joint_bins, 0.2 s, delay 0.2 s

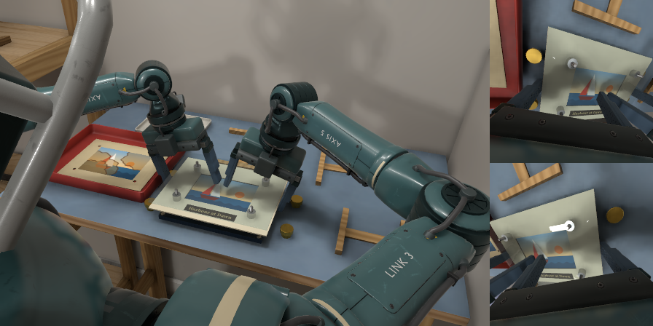R joints 88 35 -84 88 -83 82 52, 515 -112 53, 0 28 -96, -1 -96 -28, 102. L joints 83 21 -77 81 -89 85 58, 516 22 53, 0 -29 -96, -1 -96 29, 103. Torso joints 323. Base. Camera -81 -269 546, 79 24 -57, 30 -95 2

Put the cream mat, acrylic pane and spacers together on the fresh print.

128 128 128 128 128 128 128 235 128 128 128 128 128 128 128 235 128 128 128 128
